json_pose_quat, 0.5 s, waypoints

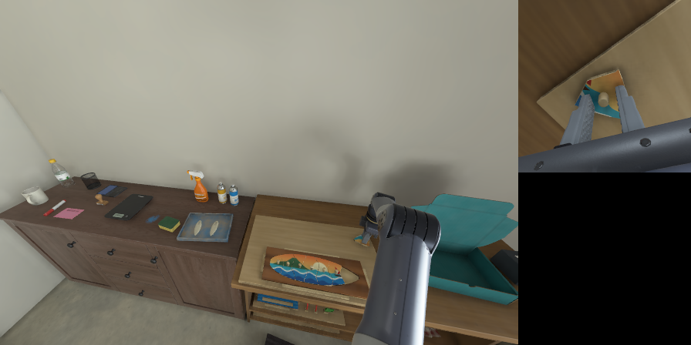R 648 -221 40, 1 0 -100, -95 30 -1, 29. Base. Camera 30 169 732, 84 16 -52, 19 -98 0
{"arm": {"position": [0.648, -0.221, 0.040], "rotation": [0.004, -0.590, 0.807, -0.001], "gripper": 0.029}, "base": [0.000, 0.000, 0.000]}

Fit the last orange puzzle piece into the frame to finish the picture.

{"arm": {"position": [0.648, -0.220, 0.040], "rotation": [0.005, -0.591, 0.807, -0.001], "gripper": 0.000}, "base": [0.000, 0.001, 0.000]}
